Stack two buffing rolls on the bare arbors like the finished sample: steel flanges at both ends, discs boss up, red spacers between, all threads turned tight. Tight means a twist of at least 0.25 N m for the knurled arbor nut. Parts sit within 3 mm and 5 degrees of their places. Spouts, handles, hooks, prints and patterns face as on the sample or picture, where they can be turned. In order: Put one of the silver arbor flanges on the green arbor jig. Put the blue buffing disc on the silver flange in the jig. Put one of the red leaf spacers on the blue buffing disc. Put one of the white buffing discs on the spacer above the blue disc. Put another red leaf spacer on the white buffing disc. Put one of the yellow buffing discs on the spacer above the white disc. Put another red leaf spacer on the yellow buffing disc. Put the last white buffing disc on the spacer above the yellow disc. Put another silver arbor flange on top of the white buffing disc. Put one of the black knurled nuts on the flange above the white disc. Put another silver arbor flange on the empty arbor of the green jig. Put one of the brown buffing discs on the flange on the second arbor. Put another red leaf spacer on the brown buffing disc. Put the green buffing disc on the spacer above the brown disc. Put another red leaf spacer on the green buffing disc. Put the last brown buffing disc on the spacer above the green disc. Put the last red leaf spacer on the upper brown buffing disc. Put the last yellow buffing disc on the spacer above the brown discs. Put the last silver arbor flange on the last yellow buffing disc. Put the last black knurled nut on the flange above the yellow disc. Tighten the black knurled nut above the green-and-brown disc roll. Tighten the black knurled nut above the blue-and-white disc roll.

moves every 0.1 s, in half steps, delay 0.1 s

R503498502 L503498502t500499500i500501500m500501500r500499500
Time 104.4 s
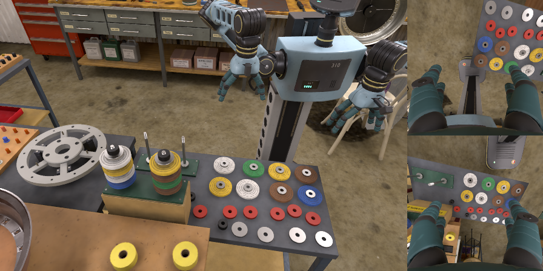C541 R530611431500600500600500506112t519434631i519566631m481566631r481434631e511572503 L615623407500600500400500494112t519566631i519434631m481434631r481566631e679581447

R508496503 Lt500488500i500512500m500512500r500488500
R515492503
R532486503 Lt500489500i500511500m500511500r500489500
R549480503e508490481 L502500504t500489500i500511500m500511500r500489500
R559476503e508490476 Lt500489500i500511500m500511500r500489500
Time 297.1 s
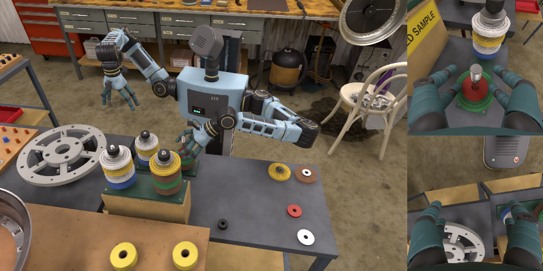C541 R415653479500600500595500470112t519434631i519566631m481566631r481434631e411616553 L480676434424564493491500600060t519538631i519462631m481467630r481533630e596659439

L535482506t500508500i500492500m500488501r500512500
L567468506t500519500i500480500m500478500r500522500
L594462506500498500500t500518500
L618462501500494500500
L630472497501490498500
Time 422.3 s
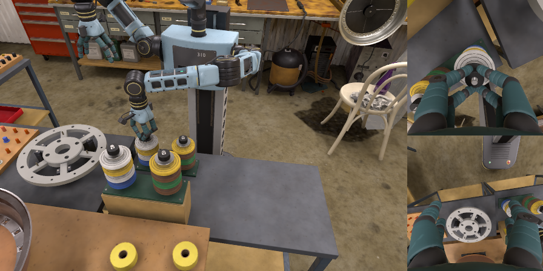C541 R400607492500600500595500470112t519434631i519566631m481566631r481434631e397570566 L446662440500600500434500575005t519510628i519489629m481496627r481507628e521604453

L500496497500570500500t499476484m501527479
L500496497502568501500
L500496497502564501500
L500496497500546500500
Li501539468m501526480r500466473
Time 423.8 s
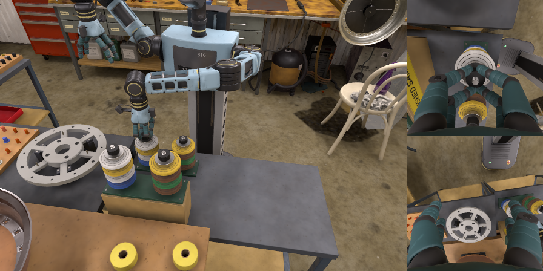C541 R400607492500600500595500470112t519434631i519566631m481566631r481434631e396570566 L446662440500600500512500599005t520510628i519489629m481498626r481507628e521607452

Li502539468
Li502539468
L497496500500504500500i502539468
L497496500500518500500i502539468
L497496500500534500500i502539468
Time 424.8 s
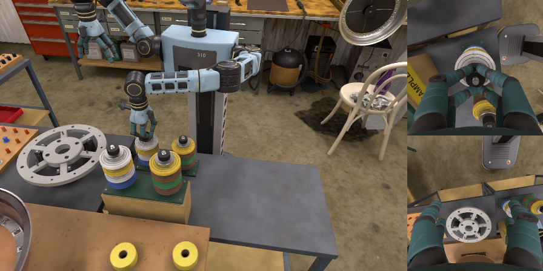C541 R400607492500600500595500470112t519434631i519566631m481566631r481434631e396570566 L446662439500600500541500591005t520509628i519489629m481499626r481508628e521608452

Li503539468
Li503539468
L498494503500506500500i503539468
L498494503500520500500i503539468
L498494503500534500500i503539467
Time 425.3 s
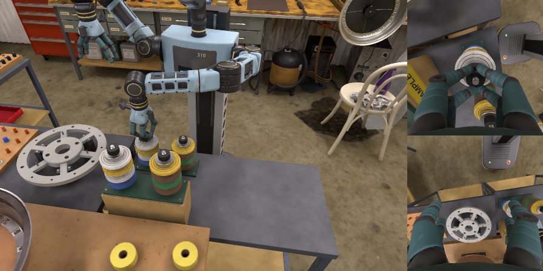C541 R400607492500600500595500470112t519434631i519566631m481566631r481434631e396570566 L446662439501600500544500590005t520509628i519489629m481499626r481508628e521608452

L498494503499546502500i503539467
L498494503500548500500i503539467
L498494503500538500500i503539467
Li504539467
Li504539467
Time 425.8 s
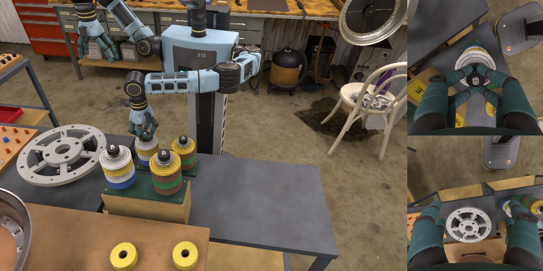C541 R400607492500600500595500470112t519434631i519566631m481566631r481434631e396570566 L446663439501600500567500575005t520509628i519489629m481500625r481508628e521608452

Li504539467
L499494504i504539468
Li504539468
L499494504500510500500i504539467
L499494504500516500500i504539467
L499494504500522500500i504539467
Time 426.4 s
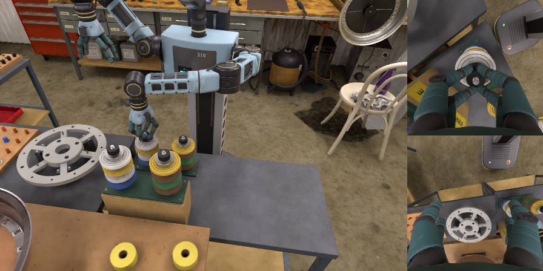C541 R400607492500600500595500470112t519434631i519566631m481566631r481434631e396570566 L446662439500600500568500573005t520510628i519489629m481500625r481508628e521608452

L499494504499522502500t498482490i504532477m500520484r500472480
Lt499494497i502512494m500507495r500489495
Lt500501500i500499500m500498500r500501500
L499494504500502500500t499504500i500497500m500496501r500502500
L499494504500498500500t499505500i500496500m500494501r500503499
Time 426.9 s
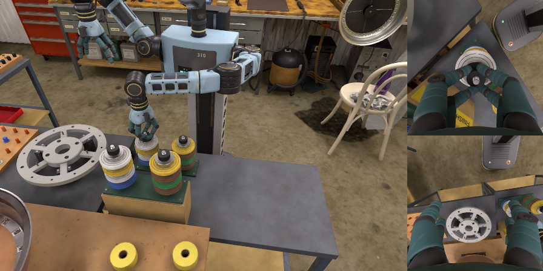C541 R400607492500600500595500470112t519434631i519566631m481566631r481434631e396570566 L446662439500600500575500566009t522511628i519486629m481500625r481512630e521608452

L499494504500496500500t499510502i500493501m500482504r500506501
L498496506500496500500t499511502i500492501m500476505r500507501
Lt498511503i500493502m500473506
Lt498504501i500498501m500484503r500505501
Lt498499501m500496502
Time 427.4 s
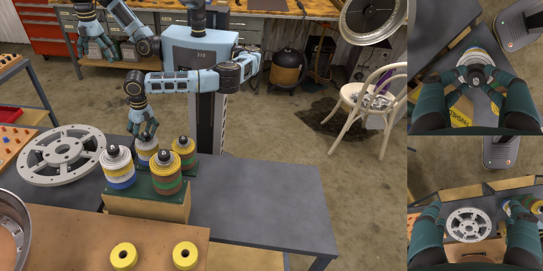C541 R400607492500600500595500470112t519434631i519566631m481566631r481434631e396570566 L445662440500600500574500568031t519524631i519477631m481475631r481519630e521608452

L504498501t499497500m500503500
Lt500498500
Lm500503500
hold
L502498501500488500500
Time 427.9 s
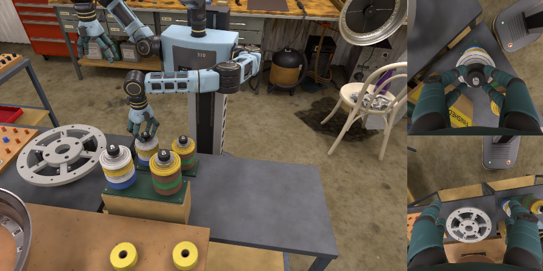C541 R400607492500600500595500470112t519434631i519566631m481566631r481434631e396570566 L445662440500600500574500568027t519522631i519478631m481478631r481521631e521608452

L504498501500470500500
L504500501500438500500
L504500501500406500500
L502500501500382500500e498486506
L502498501500370500500
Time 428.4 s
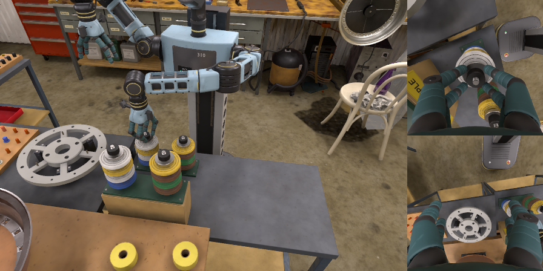C541 R400607492500600500595500470112t519434631i519566631m481566631r481434631e396570566 L445662439500600500533500594027t519522631i519478631m481478631r481521631e521607452

L502498501500366500500t500489500i500511500m500511500r500489500
L504498501500366500500t500492498i500511497m500512496r500489497
L504498501500380500500t500497500i500503500m500504500r500497500
L504500501497402500500t500496500i500504500m500505500
Lt500502501m500498501
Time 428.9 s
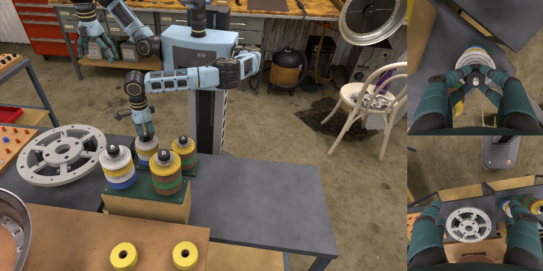C541 R400607492500600500595500470112t519434631i519566631m481566631r481434631e397570566 L446662439500600500446500584014t519516631i519486630m481486631r481515630e521605453

L502498501500496500500
L500498500500538500500t500495498i500506498m500507497r500494498
L502498501500558500500t500482492i500523488m500525488r500475489
L502500501500564500500t500473485i500535476m500538475r500462476
L502498501500564500500t500472482i500537469m500541467r500459468
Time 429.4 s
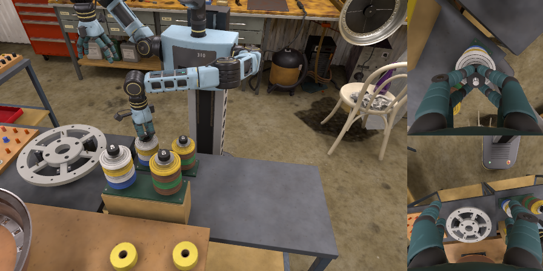C541 R400607492500600500595500470112t519434631i519566631m481566631r481434631e397570566 L446662439500600500456500590000t519509629i519493629m481490629r481512629e521605453

L502496501500554500500t499476484i500535471m500538469r500462470
L500496503t498480487i500534473m500533473r500463472
L499496504500516500500t498488493i500531477m500527479r500465476
Lt498491495i500529480m500522483r500468479
Lt498493496i500527482m500519486r500470482
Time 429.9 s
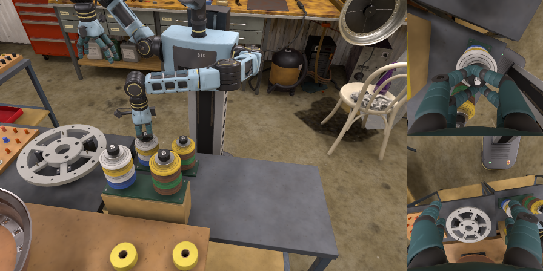C541 R400607492500600500595500470112t519434631i519566631m481566631r481434631e396570566 L446662439500600500483500599000t521499624i519492629m481500626r481511629e521606453

Lt497495497i500525484m500517488r500473484
Lt499497499i500522487m500514491r500476487
L499496504500500500500t499507503i500509495m500501498r500488495
L499496504500498500500t499518506i500492501m500485503r500504500
L498496506500494500500t499522506i500486502m500479504r500510501
L499496504500494500500t498525506i500485502m500477504r500511501
L498496506500496500500t498528506i500488502m500475504r500510501
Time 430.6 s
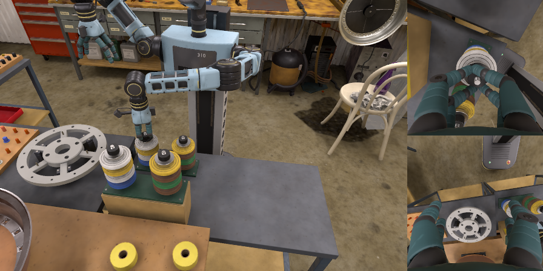C541 R400607492500600500595500470112t519434631i519566631m481566631r481434631e396570566 L446662439500600500480500598005t521506627i519485630m481491629r481517630e521606453

Lt496518503i500495501m500488502r500505501
Lt498502501i500499501m500498501r500501501
Lt499495500i500501500m500503500r500499500
Lt500493499r500498500
hold
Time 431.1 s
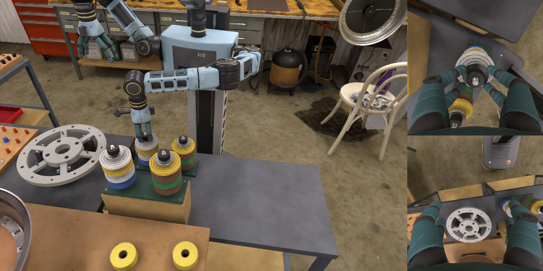C541 R400607492500600500595500470112t519434631i519566631m481566631r481434631e397570566 L445662439500600500479500598033t518526632i519477631m481476631r481523631e521606453

hold
L503488502t500512500i500488500m500488500r500512500
L503474502t500521500i500479500m500479500r500521500
L504454501
L505438504500498500500
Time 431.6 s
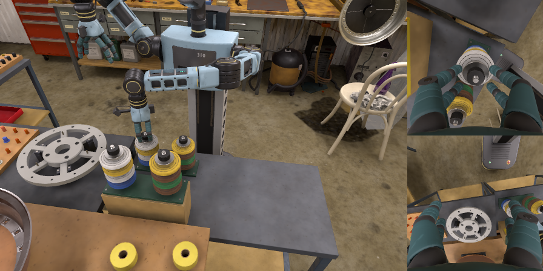C541 R400607492500600500595500470112t519434631i519566631m481566631r481434631e397570566 L445659439500600500479500598054t518536631i519466631m481466631r481534632e521605453

L510428510500492500500
L518430520500484500500m500498500
L528444533500476500500
L538462542500468500500
L545474550500462500500e546466494
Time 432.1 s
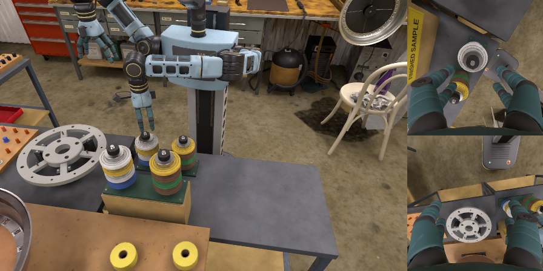C541 R400607492500600500595500470112t519434631i519566631m481566631r481434631e397570566 L449645444500600500467500595070t518543631i519457631m481457631r481543631e525598453

L549480552500458500500
L547480551500458500500
L542484548501462498500
L537486541501468498500
L530490534501474498500
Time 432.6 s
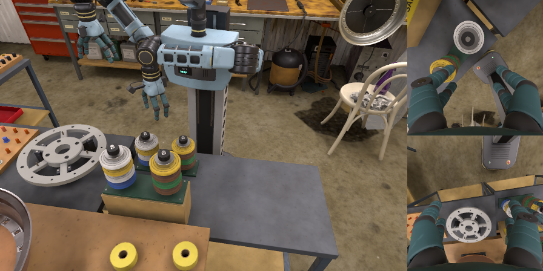C541 R400607492500600500595500470112t519434631i519566631m481566631r481434631e396570566 L458642454500600499442501581070t518543631i519457631m481457631r481543631e534591453

L522492524502482501500
L516494516502488501500
hold
hold
hold
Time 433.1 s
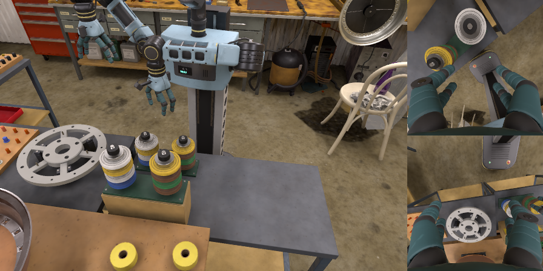C541 R400607492500600500595500470112t519434631i519566631m481566631r481434631e396570566 L461641457500600500435500576070t518543631i519457631m481457631r481543631e537590453

hold
hold
hold
hold
hold
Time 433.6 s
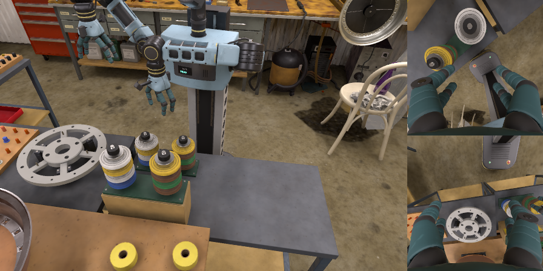C541 R400607492500600500595500470112t519434631i519566631m481566631r481434631e396570566 L461641457500600500435500576070t518543631i519457631m481457631r481543631e537590453

hold
hold
hold
hold
hold
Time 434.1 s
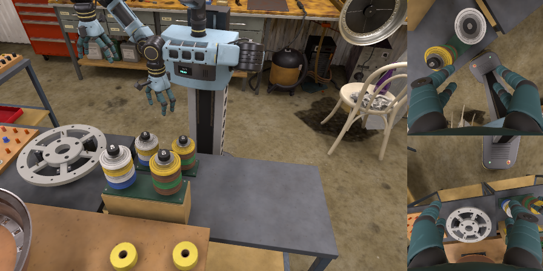C541 R400607492500600500595500470112t519434631i519566631m481566631r481434631e396570566 L461641457500600500435500576070t518543631i519457631m481457631r481543631e537590453

done
